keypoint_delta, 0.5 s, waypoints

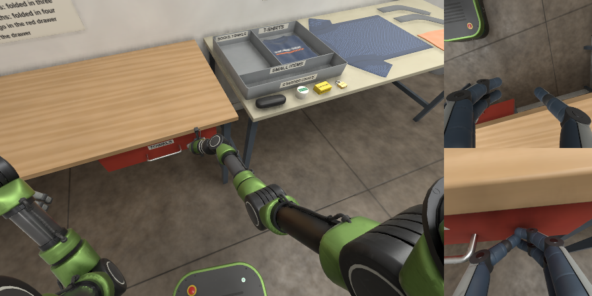R -130 844 624, -25 68 69, 94 0 35, 0, tips 0 -4 144, 12 3 145, -12 4 146. L -561 612 225, -3 100 8, -100 -3 7, 53, tips 0 36 145, 12 -34 146, -12 -34 147. Base. Head -10 55. Camera 1552, 0 82 57, 100 0 0

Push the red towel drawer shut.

R500499500t500501499i500502501m500499499 L500501501495499500504499499t500501500i500499500m500500500 B500500500 E500501
